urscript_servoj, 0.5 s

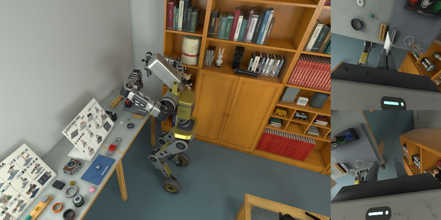R joints 113 69 -101 86 -82 101 23, 440 -430 242, 0 0 -100, -11 -99 0, 42. L joints 113 3 -98 87 -65 87 -98, 383 -58 241, -3 2 -100, 1 -100 -2, 2. Torso joints 324. Base. Camera -303 1242 1227, 25 -74 -62, -94 -34 3
servoj([1.9701, 1.2129, -1.7580, 1.5079, -1.4390, 1.7668, 0.4008]) # right
rq_move(157) # right
servoj([1.9788, 0.0556, -1.7041, 1.5129, -1.1350, 1.5193, -1.7188]) # left
rq_move(250) # left
set_torso([0.324])
set_base([0.000, 0.000, 0.0000])

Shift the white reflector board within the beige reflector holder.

servoj([1.9732, 1.2125, -1.7566, 1.5061, -1.4379, 1.7708, 0.4000]) # right
servoj([1.8670, -0.0611, -1.7799, 1.4293, -1.1787, 1.4053, -1.7129]) # left
rq_move(255) # left
set_torso([0.322])
set_base([0.000, 0.000, -0.0004])
